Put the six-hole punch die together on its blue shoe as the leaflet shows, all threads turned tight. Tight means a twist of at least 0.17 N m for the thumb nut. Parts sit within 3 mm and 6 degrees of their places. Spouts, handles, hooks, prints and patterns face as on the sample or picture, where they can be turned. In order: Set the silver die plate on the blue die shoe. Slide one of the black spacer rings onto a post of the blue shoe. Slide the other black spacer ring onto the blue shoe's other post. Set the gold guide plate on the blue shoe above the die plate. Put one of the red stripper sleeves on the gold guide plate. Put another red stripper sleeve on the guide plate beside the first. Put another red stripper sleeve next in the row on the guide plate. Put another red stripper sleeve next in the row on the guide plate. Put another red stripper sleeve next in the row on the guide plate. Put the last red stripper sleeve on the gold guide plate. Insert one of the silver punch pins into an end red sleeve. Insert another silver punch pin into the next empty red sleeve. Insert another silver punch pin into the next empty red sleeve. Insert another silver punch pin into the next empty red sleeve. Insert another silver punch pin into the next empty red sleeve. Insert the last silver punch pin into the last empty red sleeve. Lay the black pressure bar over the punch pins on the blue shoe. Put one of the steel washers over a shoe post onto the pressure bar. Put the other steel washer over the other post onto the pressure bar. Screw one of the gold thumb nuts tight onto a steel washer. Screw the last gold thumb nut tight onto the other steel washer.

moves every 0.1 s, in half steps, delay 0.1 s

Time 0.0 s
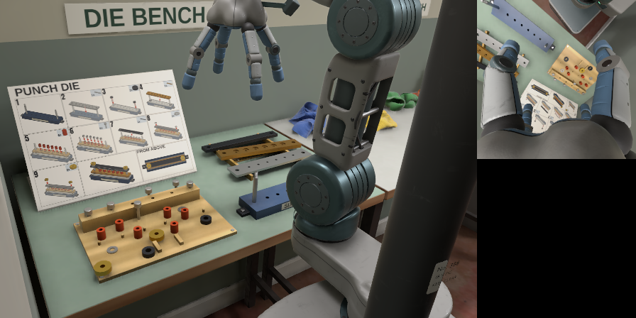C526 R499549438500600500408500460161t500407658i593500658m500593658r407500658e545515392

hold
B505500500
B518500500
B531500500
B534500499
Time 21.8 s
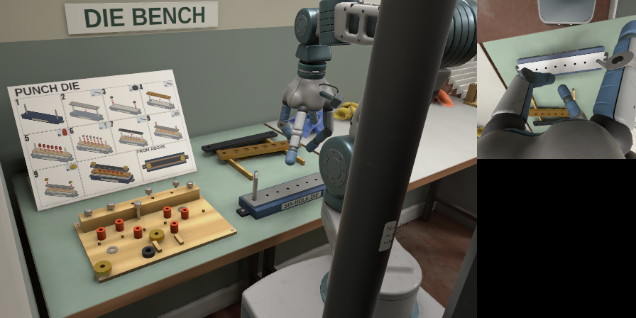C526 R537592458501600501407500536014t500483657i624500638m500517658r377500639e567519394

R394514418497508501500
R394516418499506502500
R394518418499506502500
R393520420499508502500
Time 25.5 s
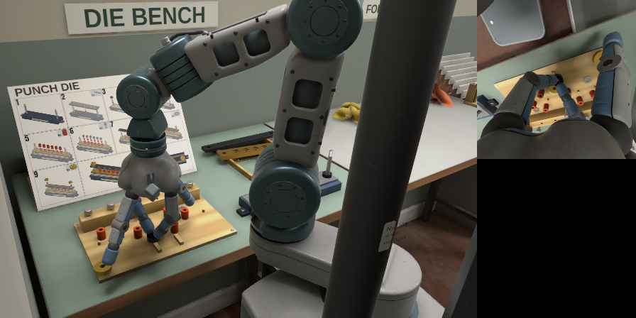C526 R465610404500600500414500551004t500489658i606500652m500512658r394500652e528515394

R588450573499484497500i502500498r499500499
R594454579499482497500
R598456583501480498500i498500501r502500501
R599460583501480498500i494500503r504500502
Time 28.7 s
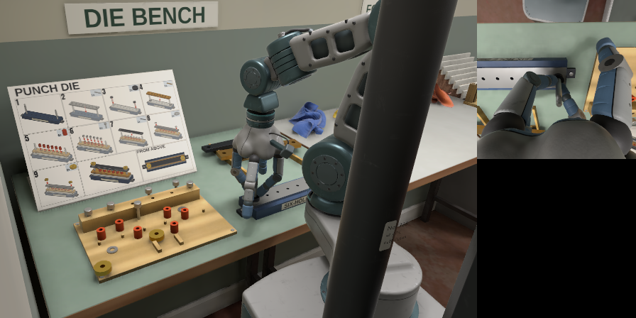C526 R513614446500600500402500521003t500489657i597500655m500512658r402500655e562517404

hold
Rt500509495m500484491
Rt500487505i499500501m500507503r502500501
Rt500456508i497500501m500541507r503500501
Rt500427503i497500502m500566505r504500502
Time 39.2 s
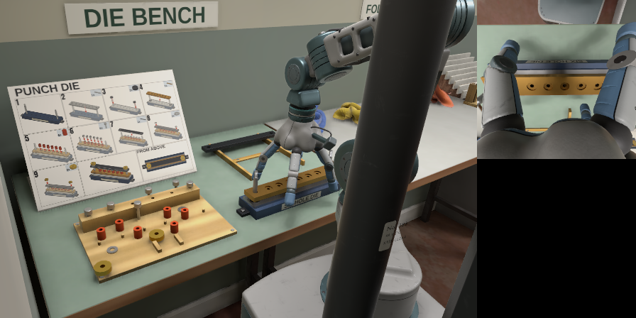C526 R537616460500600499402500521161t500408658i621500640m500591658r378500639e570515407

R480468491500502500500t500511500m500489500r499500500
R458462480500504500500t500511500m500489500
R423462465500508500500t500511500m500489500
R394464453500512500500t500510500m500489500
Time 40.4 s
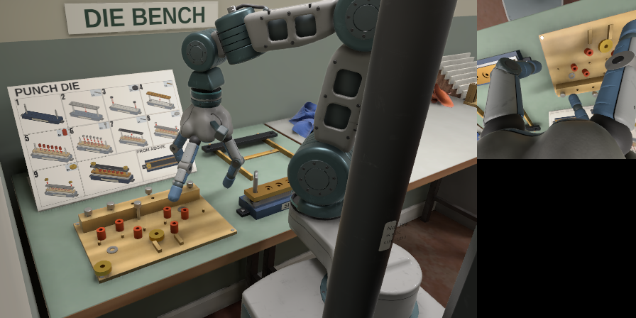C526 R483601435500600500410500543077t500453658i624500638m500549658r376500638e546515409

R473518488499502502500t500513500m500487500
R491512497t500512500m500488500
Rt500512500m500488500
Rt500505500m500488500
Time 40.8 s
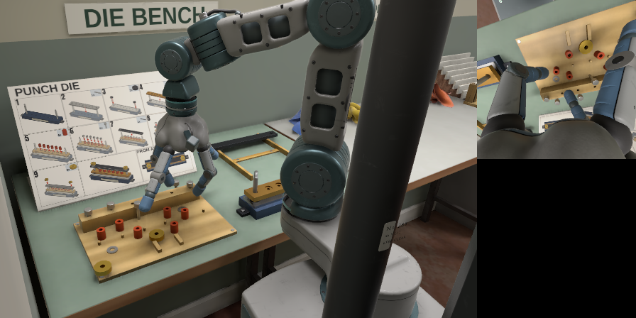C526 R474605431500600500411500545046t500469658i624500638m500534658r376500638e538515410

R502500501t500505500m500495500
Rt500504500m500495500
Rt500503499m500496499
R500502500t500509496i497500502m500486494r503500502
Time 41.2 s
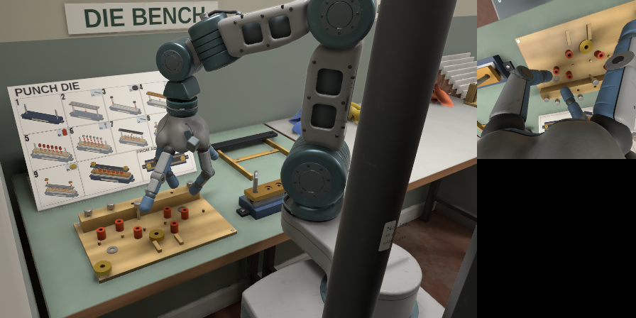C526 R474605432500600500411500545029t500476658i624500638m500525658r376500638e539515410

R500508500t500504499i499500500m500495498r501500500
R500520500t500507497i496500503m500490495r504500503
R500546500t500498501i501500499m500501501r499500499
R500564500t500495502m500506503
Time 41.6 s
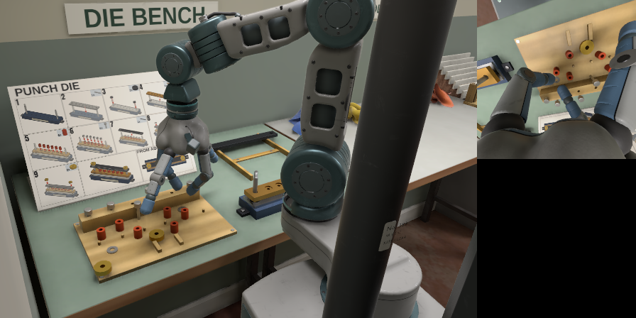C526 R474607432500600500411500545012t500484655i622500639m500515654r378500640e538515410

R500562500t500494503
R502546501i502500499m500505503r498500499
R502526501
R499512502
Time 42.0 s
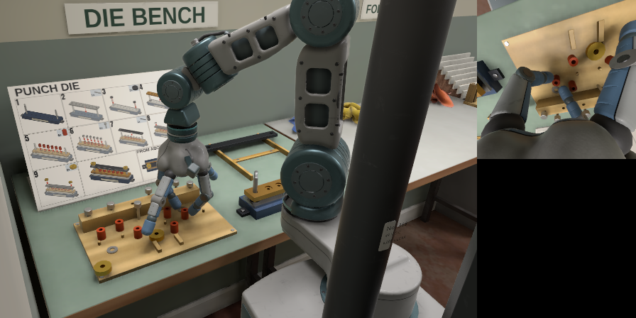C526 R474619432500600500411500545022t500479657i623500638m500520657r377500639e532515412

hold
R500500500
hold
hold
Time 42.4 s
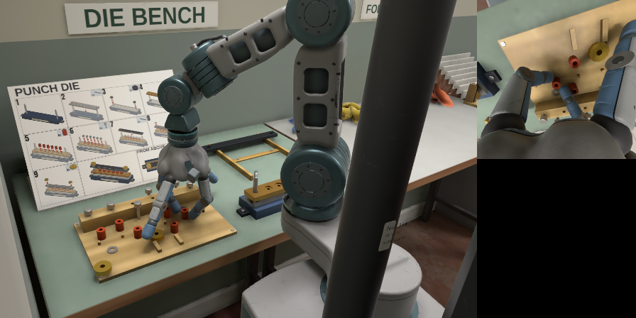C526 R474620432500600500411500545023t500479658i624500638m500521658r376500638e531515412

Rt500501500m500498500
Rt500505500m500494500
hold
Rt500505500m500494500
Rt500505500m500494500
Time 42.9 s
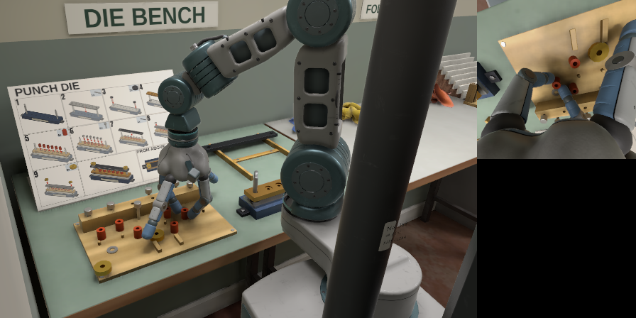C526 R474620432500600500411500545015t500483658i624500638m500517658r376500638e531515412

Rt500502499m500496498
Rt500505497i498500502m500492495r502500502
Rt500508495i494500506m500487492r506500505
Ri493500506r507500506
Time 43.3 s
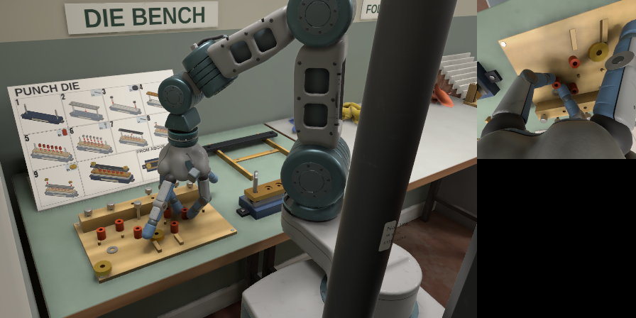C526 R474620432500600500411500545012t500484658i624500638m500515658r376500639e531515412

R500494500t500508496i492500506m500487493r507500506
R500482500i493500505r507500505
R502458501i493500505r507500505
R508432503i493500505r507500505
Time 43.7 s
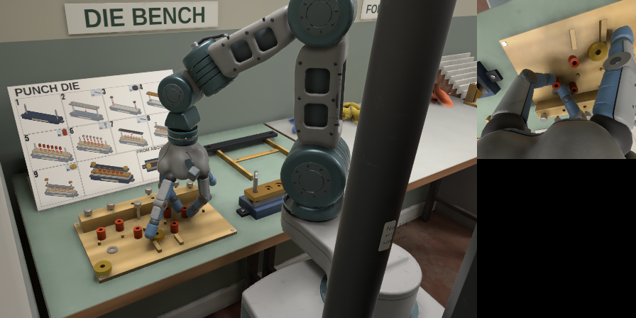C526 R474619432500600500411500545010t500485657i615500646m500514657r385500646e532515412

R529420515i493500505r507500505
R559422530i493500504r507500505
R590436546i494500503r504500502
R612452556i495500502r500500499
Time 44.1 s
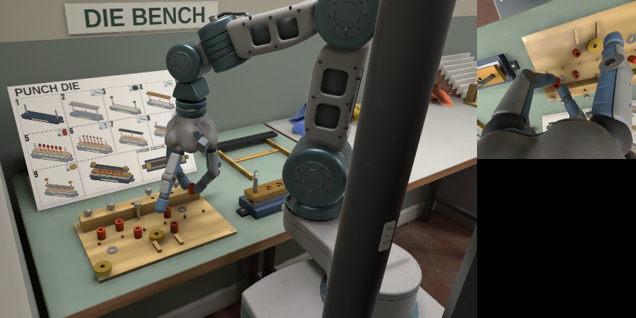C526 R480604435499600500411499545010t500485657i607500651m500514657r393500652e544515409

R623470560i495500503r497500498
R628482562i494500503r497500498
R630494563
R630502565
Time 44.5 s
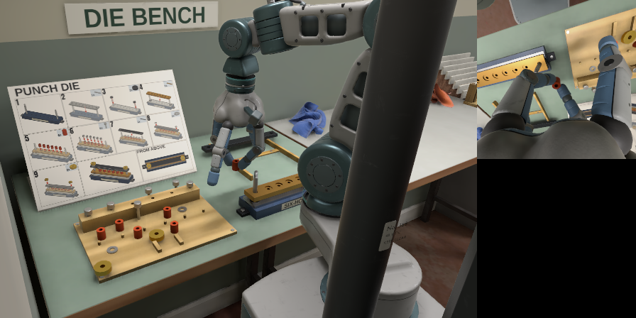C526 R505596447499600500411499545010t500485657i600500655m500514657r392500651e562517405

R630508565
R628514564
R624524563
R621534559
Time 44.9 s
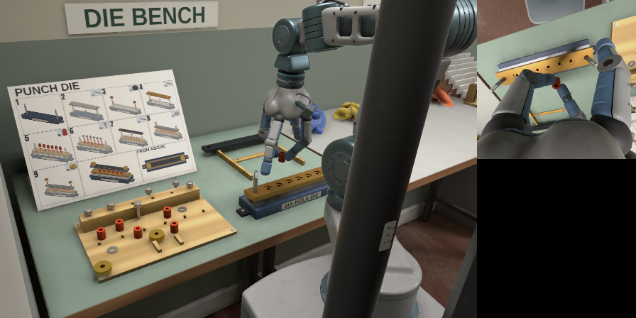C526 R531597460499600500411499545010t500485657i597500656m500514657r392500651e570517401

R599542549
R567544533501502498500
R534536517
R512522507
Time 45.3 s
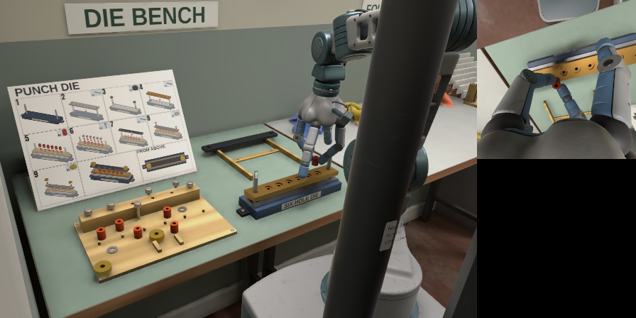C526 R551605470499600499411500545010t500485657i597500656m500514657r391500651e572515405

R504510501
hold
R500502500
hold
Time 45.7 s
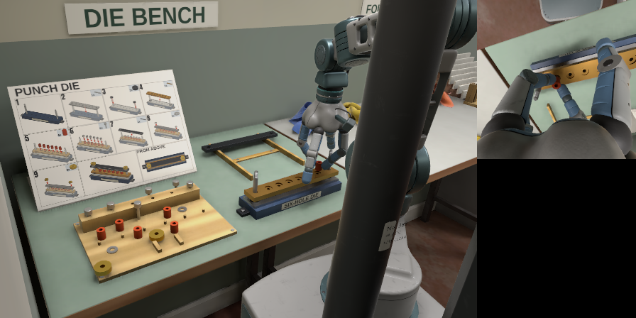C526 R553608471500600500411500546010t500485657i597500656m500514657r391500651e572515407

hold
R500506500
R498510499
R498512499
R500510500
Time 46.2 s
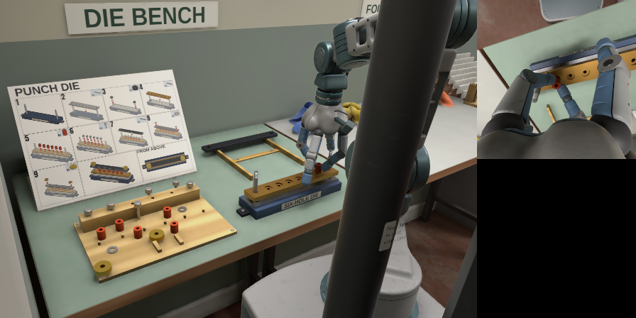C526 R553610471500600500411500546010t500485657i597500656m500514657r391500651e571515407

R500508500
R500506500
hold
hold
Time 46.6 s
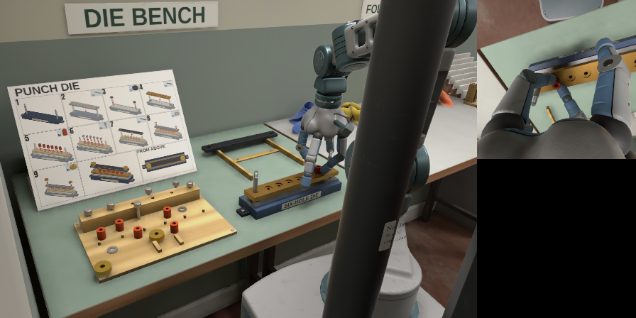C526 R553611471500600500411500546010t500485657i597500656m500514657r391500651e571515408

R500500500500494500500t500506497m500490495
R500500500500490500500t500502499m500497498
R500500500500488500500t500499500m500501500
R500498500500488500500t500497500m500503500
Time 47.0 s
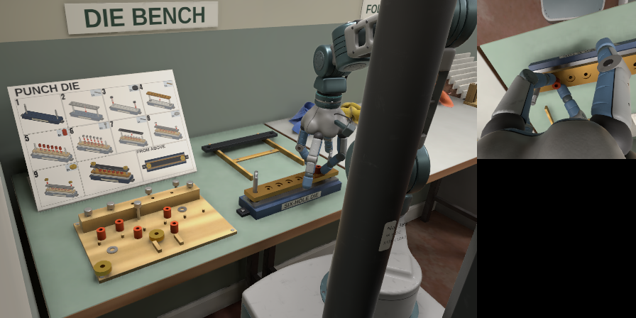C526 R553611471500600500409500542012t500485657i597500656m500515657r391500651e571515408

R500490500t500495500m500504500
R499480497
R486462493500498500500t500498500i510500495m500503500r494500496
R465450485500494500500i517500490r493500495e508504479
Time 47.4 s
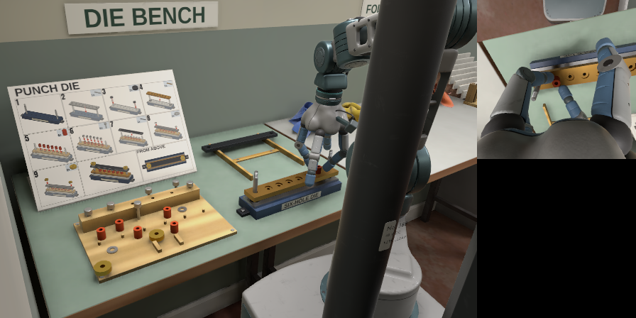C526 R552608470500600500407500537020t500480657i597500656m500519658r391500650e572515407

R432454471500490500500i520500487r494500495
R401464457500486500500i514500490m500501500r494500495
R380480450498484499500i511500492r492500494
R373492445498482499500i507500494r492500493
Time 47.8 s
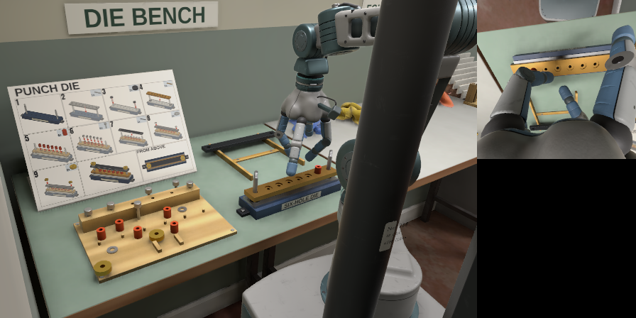C526 R536599463500600500405500530022t500480657i618500643m500520658r383500644e572516403

R373500445499482502500
R373506445499482502500i502500498
R373512445499482502500t500499500
R373516445499480502500r499500499
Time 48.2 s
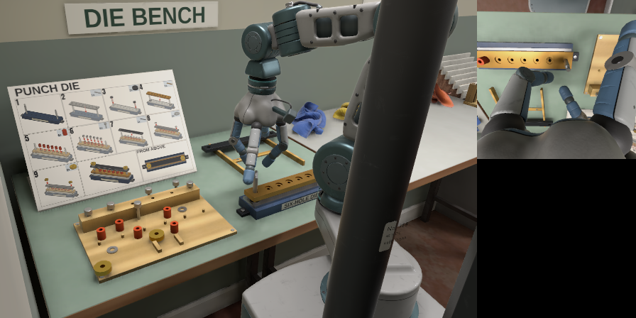C526 R510599452500600500402500518022t500480657i624500639m500521658r377500639e565516406

R373520445499480502500
R375526446499482502500
R376532448499484502500
R382540450499484502500
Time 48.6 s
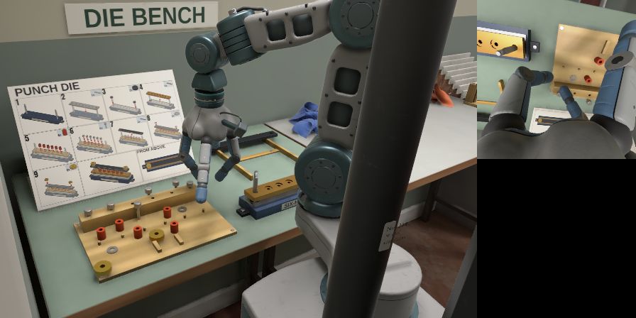C526 R484604440501600500400501504023t500479657i624500638m500521658r376500638e548515412

R404546459499486502500
R430550470499490502500
R464552487
R488550498501498503500
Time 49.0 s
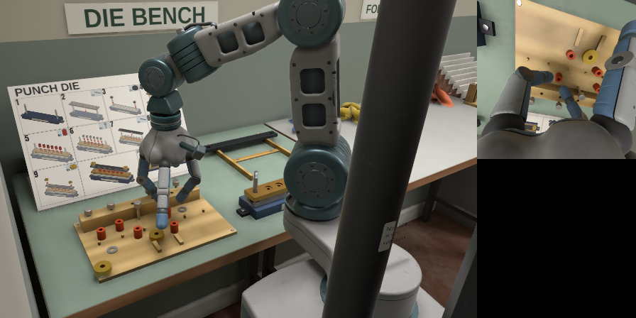C526 R465614432501600500400501495023t500479657i624500638m500521658r376500638e528516414

R499536502
R501518503
R501506503
hold
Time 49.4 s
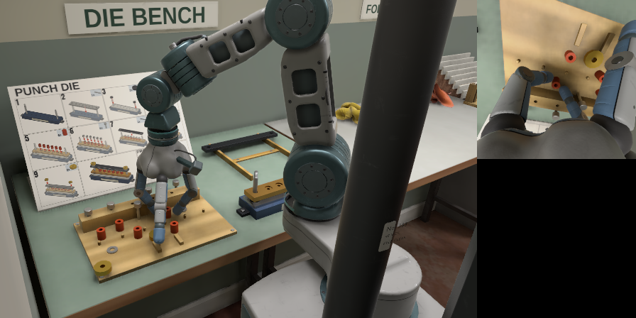C526 R465620432500600500400500495023t500479657i624500638m500521658r376500638e523516415

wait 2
R500500500t500505500m500495500
hold
Rt500505500m500495500
Rt500505500m500495500
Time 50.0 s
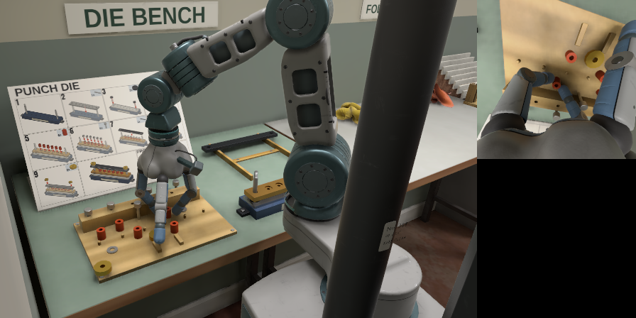C526 R465620432500600500400500495017t500482657i624500638m500518658r376500638e523516415

Rt500501500m500498499
Rt500503498i499500501m500493496r501500501
Rt500506496i496500504m500488493r505500504
Rt500508495i493500506m500488493r507500506
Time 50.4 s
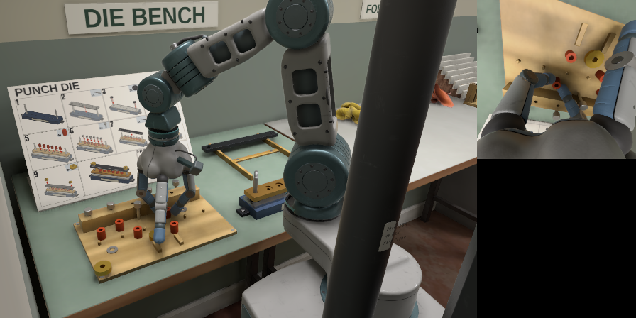C526 R465620432500600500400500495013t500484658i624500639m500516658r376500638e523516415

R500494500t500508496i493500506r507500506
R500484500i493500505m500489495r507500505
R506466502t500507497i493500505r507500505
R513444505500502500500i493500505r507500505
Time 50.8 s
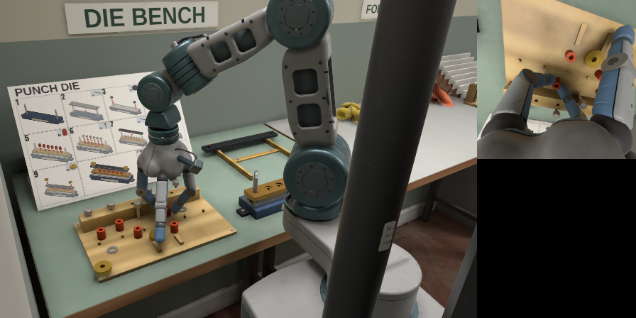C526 R465619432500600500400500495011t500485656i616500645m500515657r384500645e524516415

R537432516500508500500i493500505m500488494r507500505
R572430531498514499500i493500505r507500505
R603440544498518499500
R620454550501522498500i499500501r502500501
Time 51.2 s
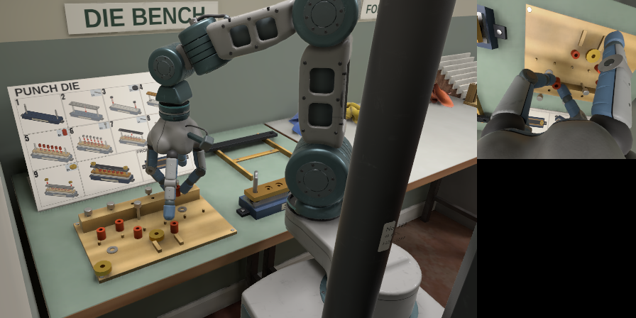C526 R472606436499600500400499500011t500485657i607500651m500515657r393500651e536515413

R626466552501522498500i503500498r498500499
R627474553499524497500
R631482555499524497500r500500499e581506476
R631490555501524498500r499500499
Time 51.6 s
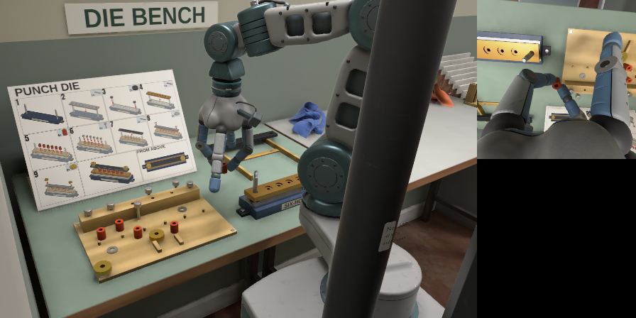C526 R498598446499600500401499516011t500485657i608500651m500515657r393500652e557516408

R631498555501524498500r501500500
R631506555501524498500r505500502
R627518553501524498500
R620530550500522500500r506500503
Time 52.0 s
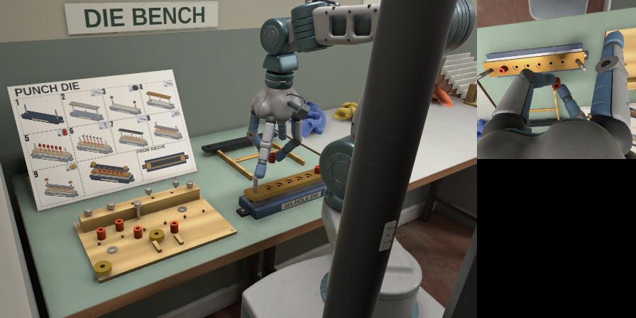C526 R525597458500600500406500533011t500485657i609500651m500515657r395500652e570517403

R594542539501518498500r505500503
R561548526501512498500
R529542513501506498500
R509526505
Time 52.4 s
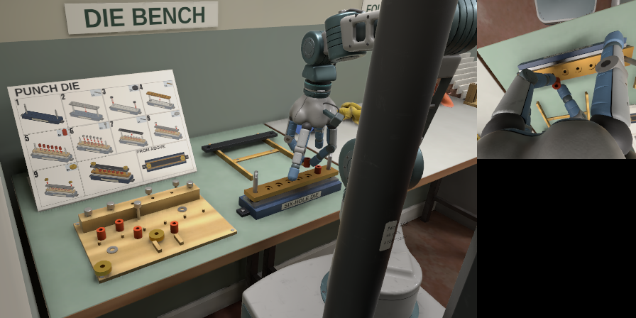C526 R545605466499600500411500545011t500485657i609500651m500515657r401500655e572516403

R500512500
hold
hold
hold
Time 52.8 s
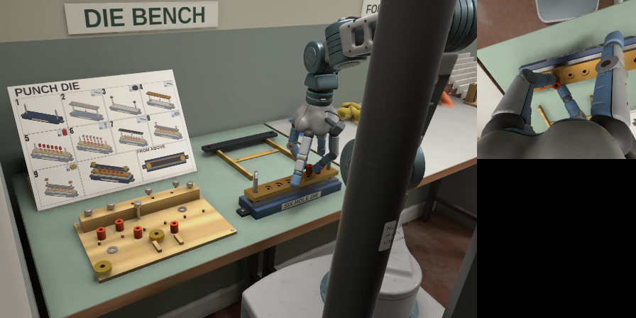C526 R546608466500600500411500545011t500485657i609500651m500515657r402500656e572515405

R500504500
R500510500
R500512500
R500512500
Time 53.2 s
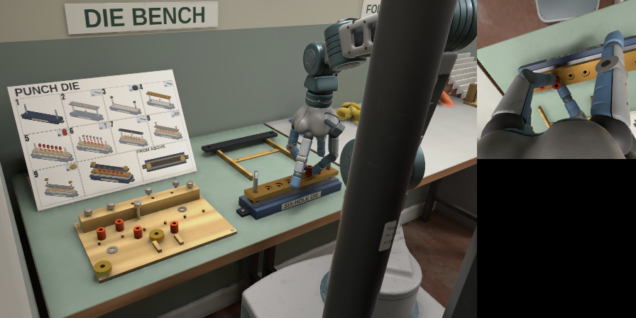C526 R546610466500600500411500545011t500485657i609500651m500515657r402500656e571515405

R500508500
R500504500
R500502500
hold
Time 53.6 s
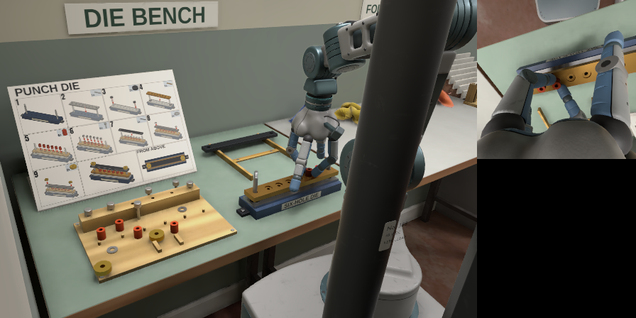C526 R546611466500600500411500545011t500485657i609500651m500515657r402500656e571515406

hold
R500500500500496500500t500503498m500494497
R500500500500490500500t500501500m500501500
R500500500500488500500t500498500m500502500
R500498500500488500500t500496500m500504500
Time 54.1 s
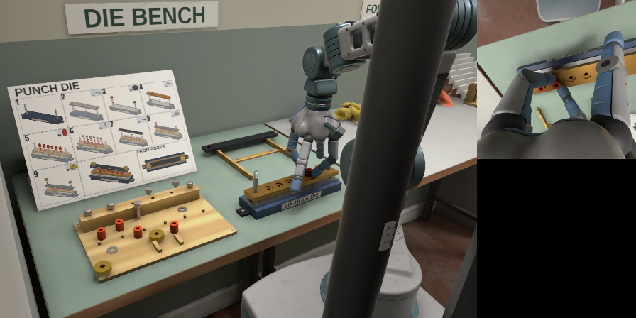C526 R546611466500600500409500542012t500484657i609500651m500516657r402500656e571515406

R500492500
R498480499i502500499r497500498
R486462493i507500495m500502500r486500492
R471446481t500499500i510500492r483500490
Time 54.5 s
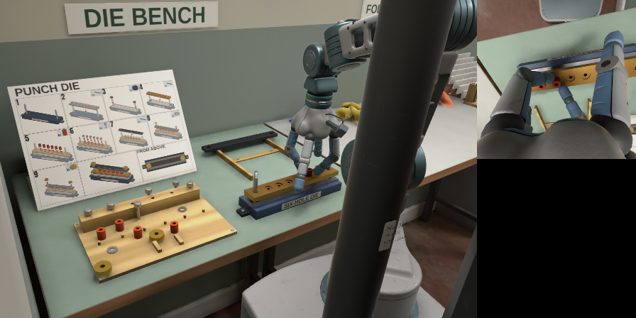C526 R546609466500600500407500538020t500481657i609500650m500519657r402500656e572515405

R439446463i510500492r483500489
R412456444t500499501i509500492r488500491
R392470435r492500493
R387480431r494500494
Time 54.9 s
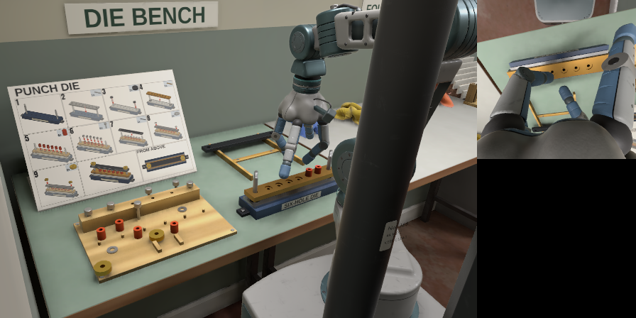C526 R535599459500600501407500538022t500480657i620500642m500520657r383500644e573517400

R384490428i502500498
R384498428
R384506428
R384512428r499500499
